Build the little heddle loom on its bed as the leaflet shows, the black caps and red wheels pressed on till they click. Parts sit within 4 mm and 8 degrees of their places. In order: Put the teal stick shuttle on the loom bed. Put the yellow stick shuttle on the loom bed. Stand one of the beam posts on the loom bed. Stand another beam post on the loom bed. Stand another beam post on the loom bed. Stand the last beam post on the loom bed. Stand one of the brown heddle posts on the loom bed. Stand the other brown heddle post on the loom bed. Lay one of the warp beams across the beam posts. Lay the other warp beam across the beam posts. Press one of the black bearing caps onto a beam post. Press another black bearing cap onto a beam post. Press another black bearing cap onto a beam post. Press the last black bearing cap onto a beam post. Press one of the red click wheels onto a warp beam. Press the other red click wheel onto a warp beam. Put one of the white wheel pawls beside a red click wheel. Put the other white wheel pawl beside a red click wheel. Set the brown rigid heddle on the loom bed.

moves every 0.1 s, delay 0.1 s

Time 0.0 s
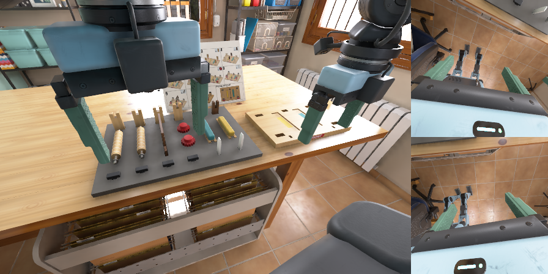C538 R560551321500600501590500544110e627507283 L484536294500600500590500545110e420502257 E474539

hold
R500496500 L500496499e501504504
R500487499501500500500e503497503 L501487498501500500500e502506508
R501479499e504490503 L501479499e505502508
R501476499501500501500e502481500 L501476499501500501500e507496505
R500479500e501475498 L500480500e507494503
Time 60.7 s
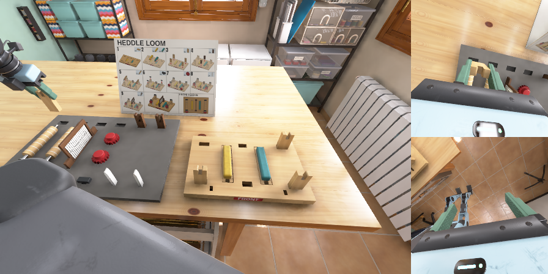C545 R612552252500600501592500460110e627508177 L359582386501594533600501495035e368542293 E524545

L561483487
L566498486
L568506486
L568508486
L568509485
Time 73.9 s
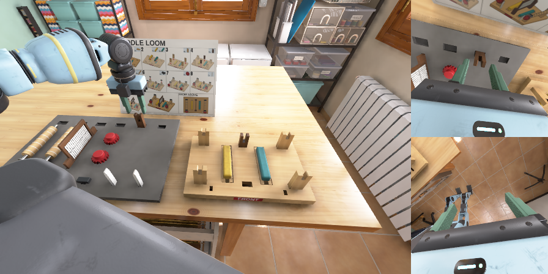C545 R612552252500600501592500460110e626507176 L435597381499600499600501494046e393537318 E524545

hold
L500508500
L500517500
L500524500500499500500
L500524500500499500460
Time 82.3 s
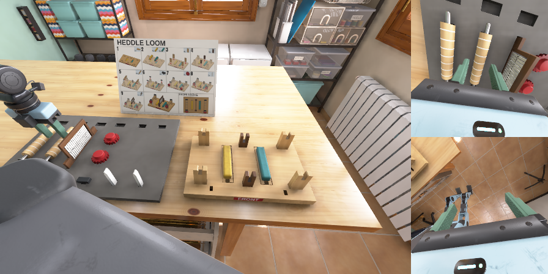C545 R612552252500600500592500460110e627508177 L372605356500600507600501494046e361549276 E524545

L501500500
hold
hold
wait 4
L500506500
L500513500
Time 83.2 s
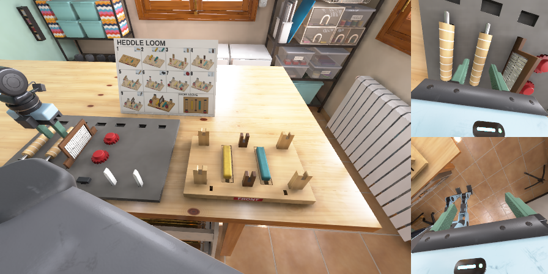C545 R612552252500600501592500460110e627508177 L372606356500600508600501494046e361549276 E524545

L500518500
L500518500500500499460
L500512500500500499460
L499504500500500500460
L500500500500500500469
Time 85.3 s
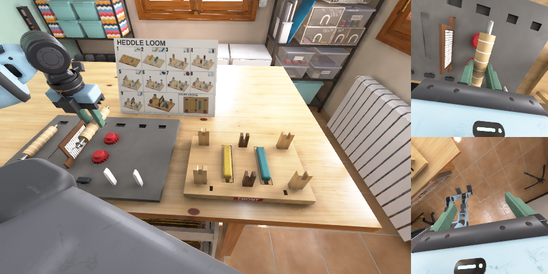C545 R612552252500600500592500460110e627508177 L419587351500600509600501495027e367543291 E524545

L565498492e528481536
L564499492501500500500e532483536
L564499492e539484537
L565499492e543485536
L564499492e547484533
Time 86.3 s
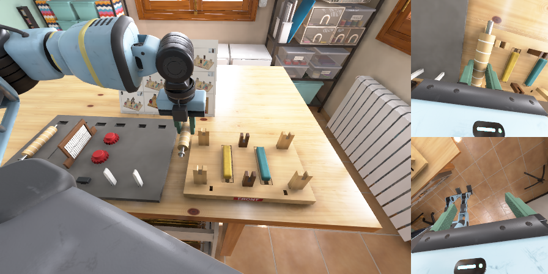C545 R612552252501600500592500460110e627508177 L489586342500599511600501494027e413527327 E524545

L564498492
L564498492501500499500
L563500492
L564499492e563498493
L563498492501500500500
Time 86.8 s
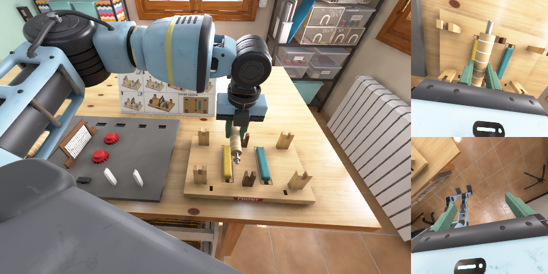C545 R612552252501600500592500460110e627508177 L523586338500599512600501495027e447525330 E524545

L564498493
L562499493
L555499494501501499500
L545501495502500499500
L528510497
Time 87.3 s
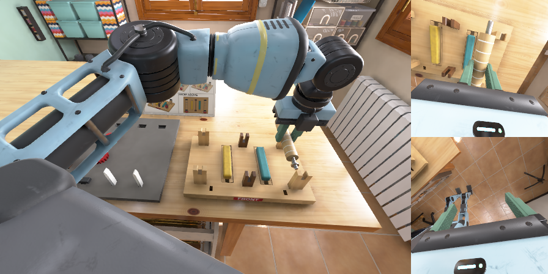C545 R612552252501600500592500460110e626508177 L556585334499599513600501494027e480528320 E524545

L513517500e514510493
L503514502e504504498
Le501500500
hold
hold
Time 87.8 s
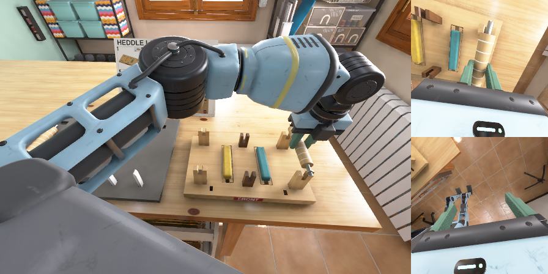C545 R612552252500600501592500460110e627508176 L564590333500599514600501495027e488531316 E524545

hold
L500500501
hold
hold
hold
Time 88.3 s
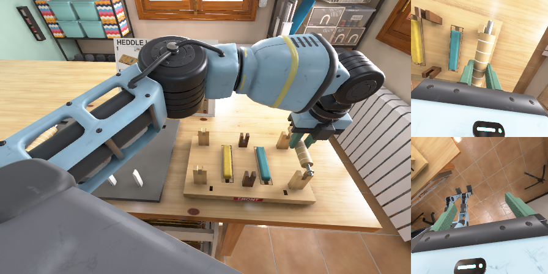C545 R612552252500600501592500460110e627508176 L564590333500599514600501495027e488531316 E524545

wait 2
L500502501
L500505502
L500506501
L500505500500501500500
L500504498
L500503497
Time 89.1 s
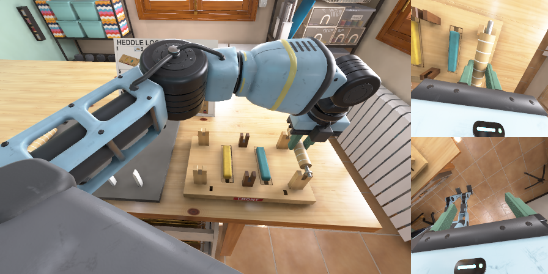C545 R612552252500600501592500460110e627508176 L564592334500599514600501494027e488532316 E524545

L500506498499500500500
L500512499498500500500
L500518501496500500500
L500518502495500500500
L500512501496500500500
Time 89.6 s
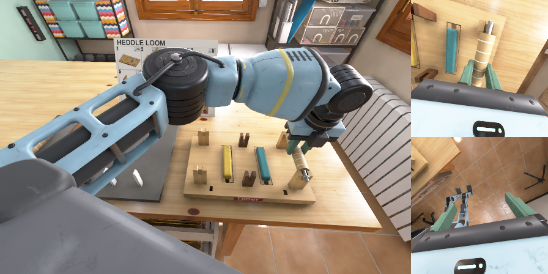C545 R612552252500600501592500460110e627508177 L564598333500599511600501494027e488536316 E524545

hold
hold
hold
L500501500500500500519
hold
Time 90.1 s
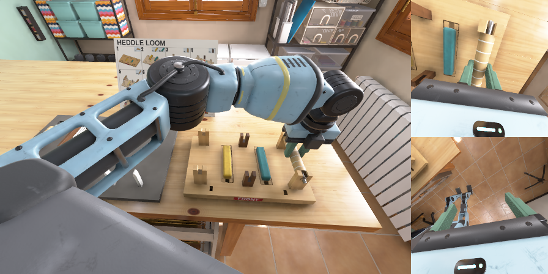C545 R612552252500600501592500460110e627508177 L564600333500600508600501494027e489538316 E524545

hold
hold
L500497500
L499486500
L497473500
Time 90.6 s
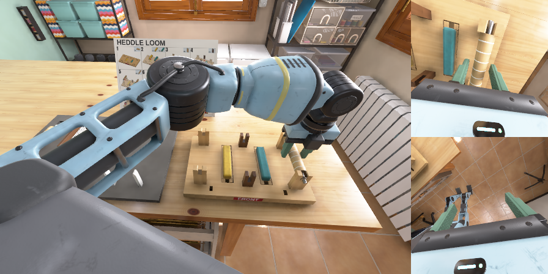C545 R612552252500600500592500460110e627508176 L564600333500600508600501494046e489538316 E524545

L485463502e484476507
L470461504e469472515
L454474506499500500500e453478522
L443492507
L437500508
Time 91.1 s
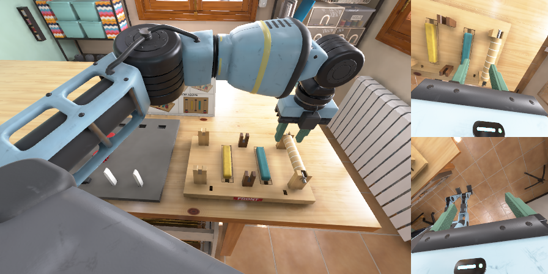C545 R612552252500600501592500460110e627508177 L553585335500600508600500494046e476527323 E524545

L435503508498499501500
L435503508e437499512
L435504508e437500507
L435504507e438502502
L434504508499500501500e437504497
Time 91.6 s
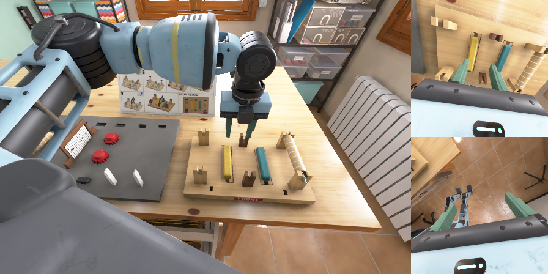C545 R612552252500600501592500460110e627508177 L519585339500600507600500494046e442526331 E524545

L434503508e436503491
L435504508498500500500
L436503508
L436504508
L436503508499500501500
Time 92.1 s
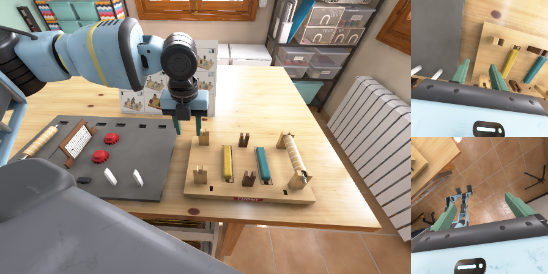C545 R612552252500600501592500460110e627508177 L484587343501600505600500494046e408530325 E524545

L436503508e451509471
L435503508499500501500e453509467
L435503507
L436503508499500501500
L436503508
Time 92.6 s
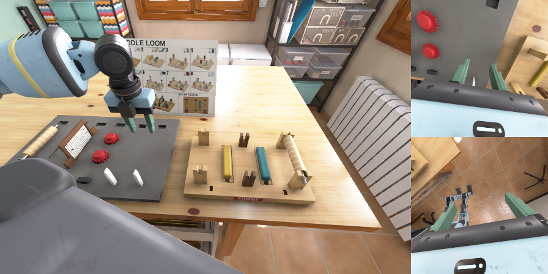C545 R612552252500600501592500460110e627508177 L449588347500600503600500494046e381536309 E524545

L436502508
L437503507499500500500
L436503508
L435503508499499501500
L436503508
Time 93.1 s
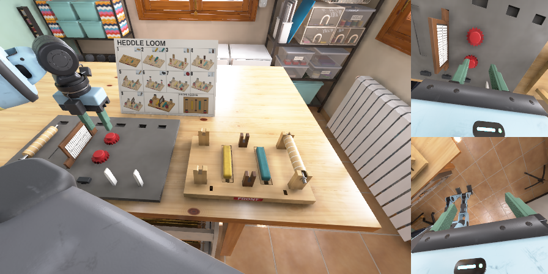C545 R612552252500600501592500460110e627508177 L415590351500600502600500494046e367543290 E524545

L437503508499500501500e491508480
L436503507e494507485
L436502508e496505490
L436502508e498502494
L438505508499500501500e500500500
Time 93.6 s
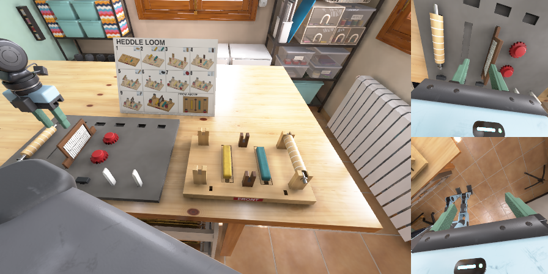C545 R612551251500600501592500460110e627508176 L380590354500600500600500494046e362546280 E524545

L444512507e502499504
L453520507e503499506
L471529505
L487533503
L496523502
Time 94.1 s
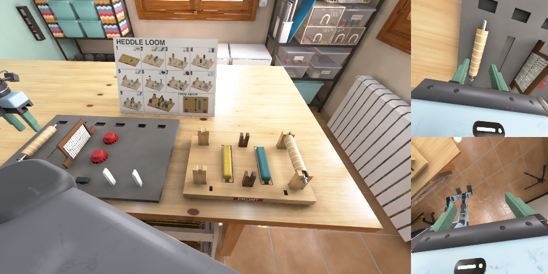C545 R612551251500600501592500460110e627508176 L353599356500600498600500494046e362546281 E524545

hold
hold
hold
hold
hold
hold
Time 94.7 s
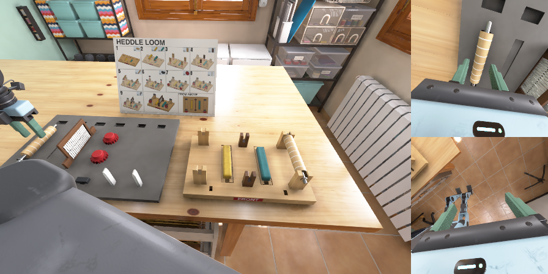C545 R612551251500600501592500460110e627508176 L352605357499600499600501494046e362546281 E524545

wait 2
L501507500
L501514500
L500519500
L500519500499500499460
L500513500499500499460
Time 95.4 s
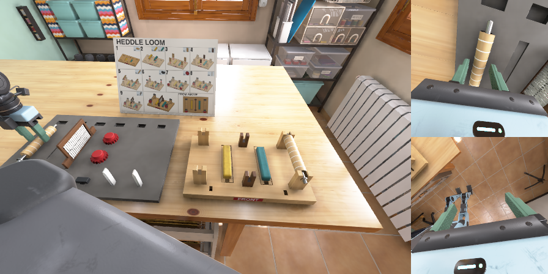C545 R612551251500600501592500460110e627508176 L352611357499600499600501494046e362546282 E524545

L500505500500500500461
hold
L500498500
L501486500
L502470499
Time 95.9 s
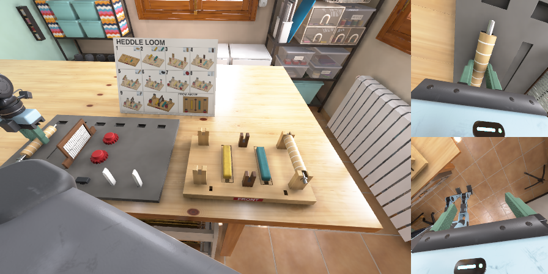C545 R612551251500600500592500460110e627508176 L352612357499600498600500494027e363546282 E524545

L511454498
L522447496
Re501500500 L539455494500500500500e498502496
L554469492
L563483491501500500500
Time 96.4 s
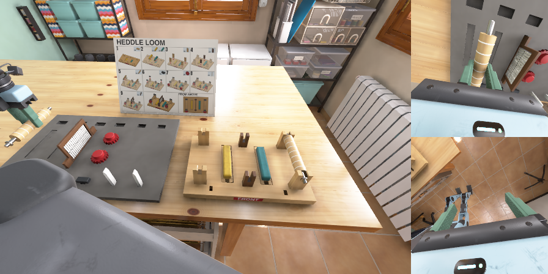C545 R612551252500600501592500460110e627508177 L365590355500600499600500494027e362546280 E524545

L566494490
L568497490
L568498490500500499500
L568499490501500499500
L569499490
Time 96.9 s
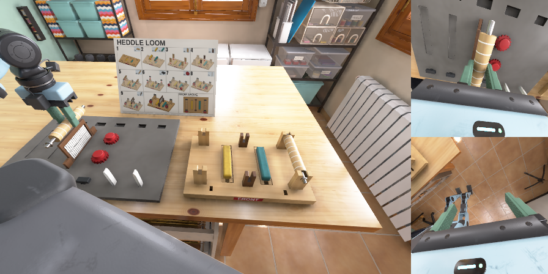C545 R612552252500600500592500460110e627508177 L399587350499600501600501495027e363545283 E524545

L569499490
L568499490500500499500e519488532
L568499490501500499500e522484534
L568498490
L567499489
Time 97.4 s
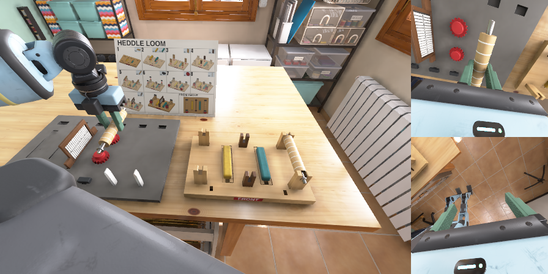C545 R612552252500600500592500460110e627508177 L436586346499600503600501495027e372540298 E524545

L568498490501501499500
L568499490
L567499490e551484535
L568498490501500500500e555483532
L566498490e557485527
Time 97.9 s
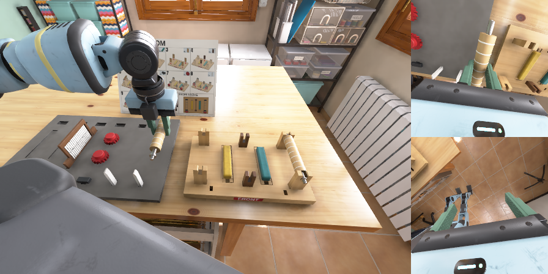C545 R612552252501600500592500460110e627508177 L472585340499600504600501494027e394532318 E524545

L558499491
L548501492
L531510495501500499500
L516518498
L504514500
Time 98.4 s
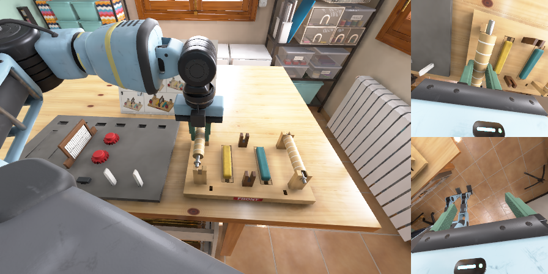C545 R612552252500600500592500460110e627508177 L496588337499600506600501494027e419528329 E524545

hold
hold
hold
hold
hold
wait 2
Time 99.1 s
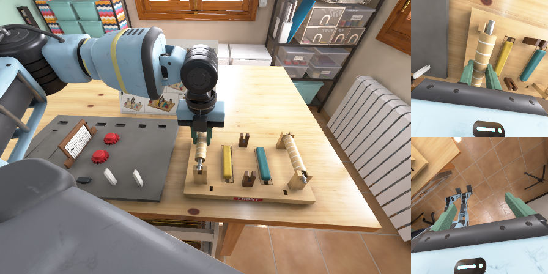C545 R612552252500600501592500460110e627508177 L497590337499600506600501494027e421529329 E524545

hold
L501503502499500500500
L501506503
L501507502
L500506500
L500504498
L500502497
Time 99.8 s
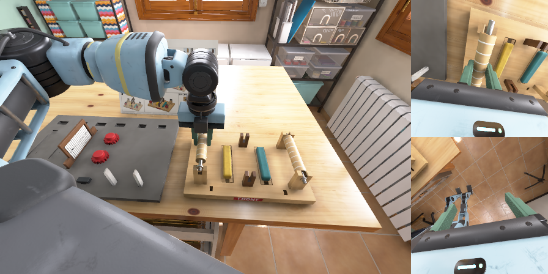C545 R612552252500600500592500460110e627508177 L497593338499600505600501494027e421531330 E524545

L500506498
L500512499498500500500
L500517501496500500500
L500519501495500500500e500507501
L500512501496500500500
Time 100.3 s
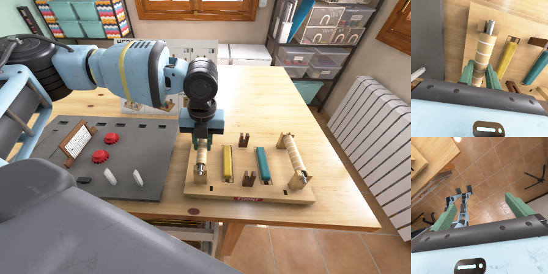C545 R612552252500600501592500460110e627508177 L497598337499600502600501494027e421534330 E524545

hold
hold
hold
L500501500500500500519
hold
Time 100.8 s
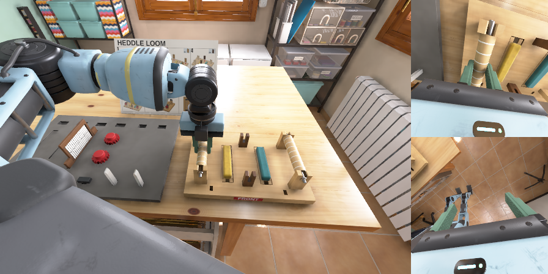C545 R612552252500600500592500460110e627508177 L497601337499600499600501494027e422535331 E524545

hold
hold
L500498500
L499486500
L498471500
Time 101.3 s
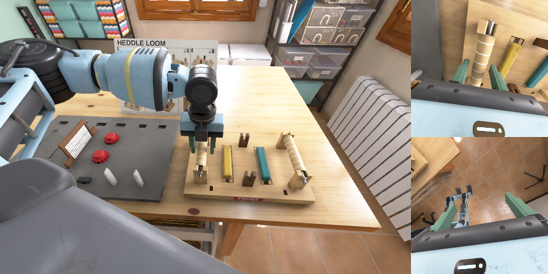C545 R612552252500600501592500460110e627508177 L497601337499600499600501494046e422535330 E524545

L490463497
L479464495
L462478492
L448496490500500500503
L439506488e443509475
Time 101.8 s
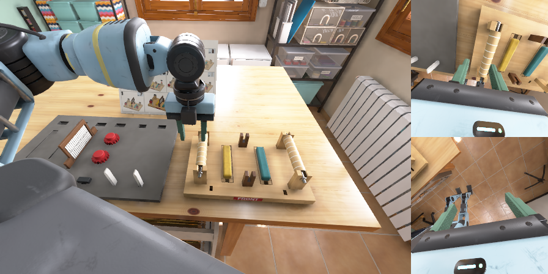C545 R612552252500600501592500460110e627508177 L488586335499600499600500494046e412529327 E524545

L435508487e440510467
L434508486
L434508486500500501500
L434510486
L434509487500500501503
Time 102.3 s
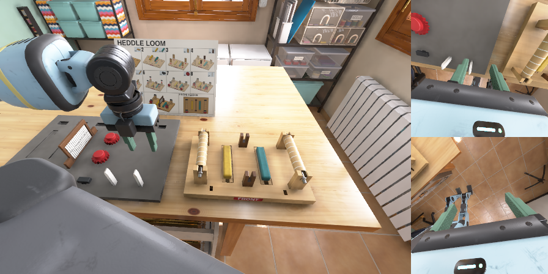C545 R612552252500600501592500460110e627508177 L454589328500600499600500494049e380537308 E524545

L433509487
L435510487
L440516488e475523439
L448523489e484521446
L466531493e493513465
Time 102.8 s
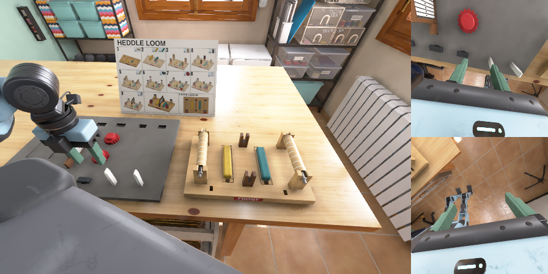C545 R612552252500600501592500460110e627508177 L420595320500600499600500494052e360548274 E524545

L483535497e497504482
L494526500
L498510501
hold
hold
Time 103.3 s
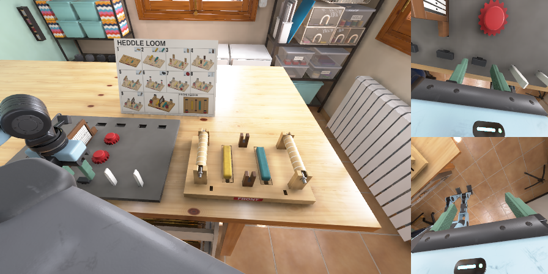C545 R612552252500600500592500460110e627508177 L410608319499600499600501494052e357552263 E524545

hold
hold
L500511500
L500520500500499500460
L499515500500499500460
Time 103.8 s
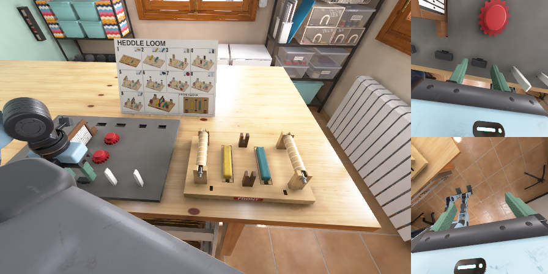C545 R612552252500600501592500460110e627508177 L410611318499600499600501494052e357552263 E524545

L500505500500500500460
L500501499500500500464
L500498499
L500487500
L502473500
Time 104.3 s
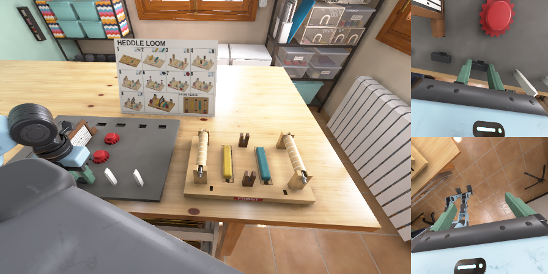C545 R613552252500600500592500460110e627508177 L410613318499600499600501495035e357552264 E524545

L511459500e503501511
L522451501e506497524
L538459503e510489542
L553473504e517480556
L562487504
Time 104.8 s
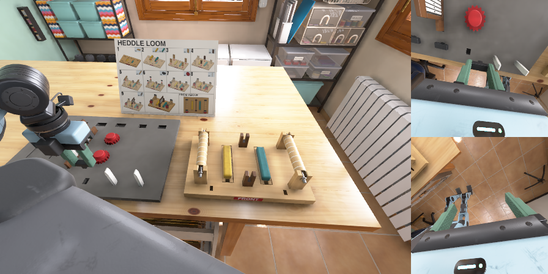C545 R613552252501600501592500460110e627508177 L422592319499600499600501495035e360550273 E524545

L565494504
L565497502
L564497502
L565497502e552478552
L566498502
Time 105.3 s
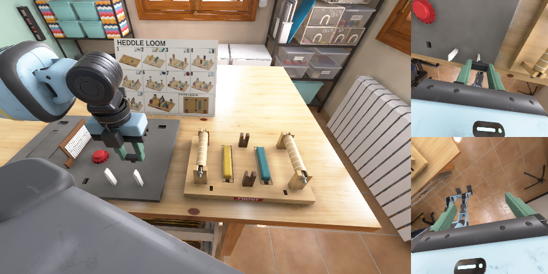C545 R612552252501600500592500460110e627508177 L456589321498600499600502495035e378537306 E524545

L565497501
L565497499
L565497498e564488527
L564498498e564488520
L565497498e566490514
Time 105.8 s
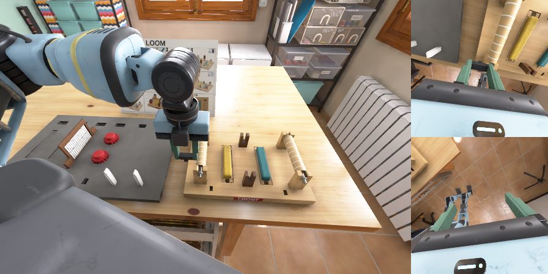C545 R612552252501600500592500460110e627508177 L490587321498600499600502495035e411529326 E524545

L565497497e565494509
L565497496e564495503
L564498495500501499500
L564497494
L563497494
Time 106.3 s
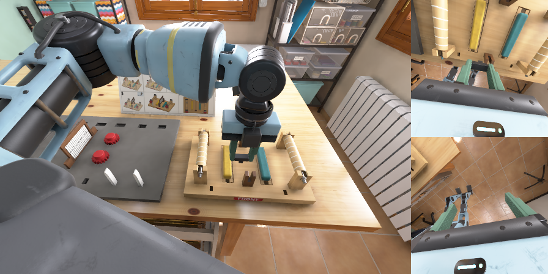C545 R612552252501600500592500460110e627508177 L525586319498600499600502494035e447525330 E524545

L564497494
L563497493e558502479
L557498494e553502476
L547500496e543504477
L530508498e528507484
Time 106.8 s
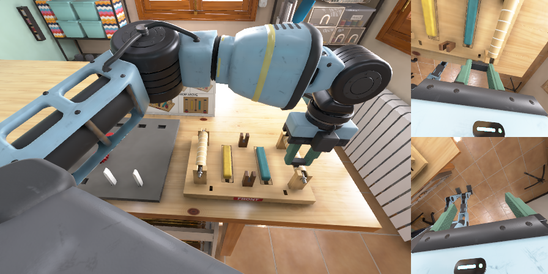C545 R612552252500600500592500460110e627508177 L557585315498600499600502494035e479527321 E524545

L515517500
L506513502
L501507502
hold
hold
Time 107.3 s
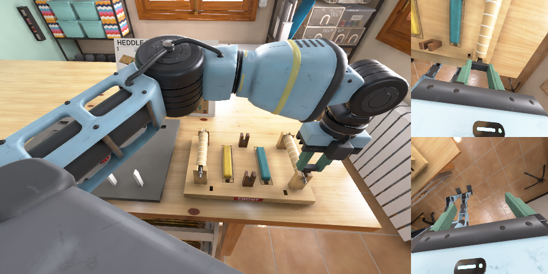C545 R612552252500600500592500460110e627508177 L563590314499600499600501494035e487531316 E524545

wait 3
L500504500
L500508501
L500512501
L500513500
L500509500
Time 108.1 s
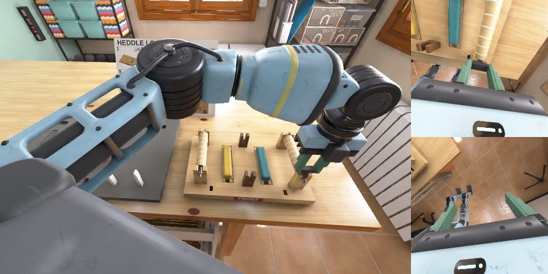C545 R612552252500600501592500460110e627508177 L563593315499600499600501494035e487532317 E524545

hold
hold
hold
L500509500
L500513500
L500515500
